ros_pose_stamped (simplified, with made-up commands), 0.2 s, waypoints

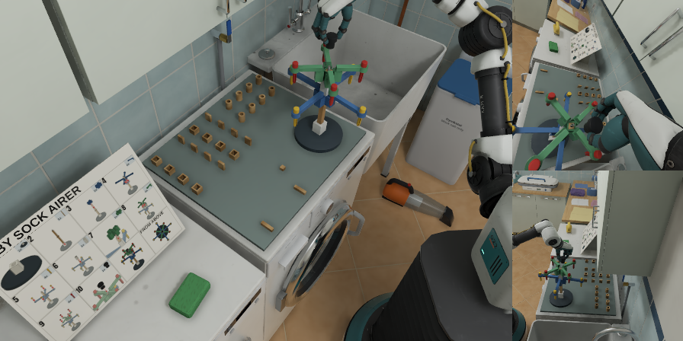R 388 -584 1225, 0 0 -100, 96 29 0, 27, tips 15 24 124, 24 66 125, 6 66 125, -10 43 56, -22 42 51. Base. Camera 629 394 1901, -2 -62 -79, -100 4 0
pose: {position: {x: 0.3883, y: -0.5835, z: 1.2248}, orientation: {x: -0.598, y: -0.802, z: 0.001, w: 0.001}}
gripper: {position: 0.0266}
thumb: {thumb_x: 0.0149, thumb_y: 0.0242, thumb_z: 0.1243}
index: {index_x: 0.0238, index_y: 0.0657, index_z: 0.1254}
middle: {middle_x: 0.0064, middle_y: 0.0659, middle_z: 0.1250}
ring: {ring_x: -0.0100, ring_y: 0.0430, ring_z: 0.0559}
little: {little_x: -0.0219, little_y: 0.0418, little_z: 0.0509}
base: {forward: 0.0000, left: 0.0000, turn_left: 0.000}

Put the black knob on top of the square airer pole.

pose: {position: {x: 0.3883, y: -0.5841, z: 1.2246}, orientation: {x: -0.598, y: -0.802, z: 0.001, w: 0.000}}
gripper: {position: 0.0116}
thumb: {thumb_x: 0.0160, thumb_y: 0.0363, thumb_z: 0.1214}
index: {index_x: 0.0228, index_y: 0.0589, index_z: 0.1235}
middle: {middle_x: 0.0063, middle_y: 0.0611, middle_z: 0.1232}
ring: {ring_x: -0.0102, ring_y: 0.0432, ring_z: 0.0557}
little: {little_x: -0.0215, little_y: 0.0419, little_z: 0.0509}
base: {forward: 0.0361, left: 0.0408, turn_left: -0.060}
